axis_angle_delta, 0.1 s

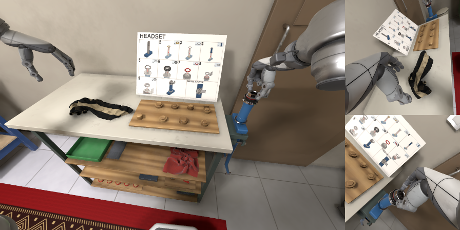R 544 -239 148, 5 -7 -100, 98 18 4, 15, tips 15 28 134, 18 72 135, 7 47 78, -11 44 69. L 554 481 177, 0 0 -100, -64 77 0, 81, tips 11 -2 134, 25 -100 136, 7 -100 135, -11 -100 131. Base. Head 5 42. Camera 137 8 390, 74 7 -67, 9 -100 0

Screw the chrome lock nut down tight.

right position: 0.1 0.1 0.1; rotation: -0.02 -0.01 -1.00 31.0; gripper: 0.0; thumb: 0.3 2.9 -1.0; index: 0.4 -2.9 -1.1; middle: 0.0 0.0 -0.3; ring: 0.0 0.0 -0.3
left position: 0.0 0.0 0.0; rotation: -0.99 -0.13 -0.08 0.1; gripper: 8.1; thumb: 0.0 0.1 0.0; index: 0.0 0.0 0.0; middle: 0.0 0.0 0.0; ring: 0.0 0.0 0.0
base: 0.0 0.0 0.0
